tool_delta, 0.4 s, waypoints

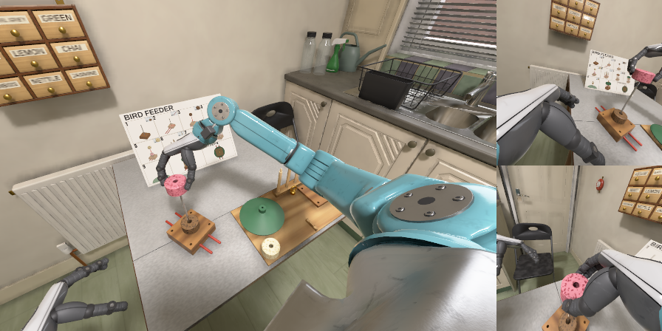R -187 377 372, -13 86 -49, -97 0 25, 49, tips 16 15 124, 22 79 126, 4 79 125. L -294 474 165, 58 57 58, 71 0 -71, 96, tips 15 12 123, 21 -106 124, 4 -106 125. Base. Head -45 41. Camera 1369, 0 65 76, 100 0 0

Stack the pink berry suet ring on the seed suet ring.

R457499570499500500485t501514498i500491499m500495499 L500500500 E500500
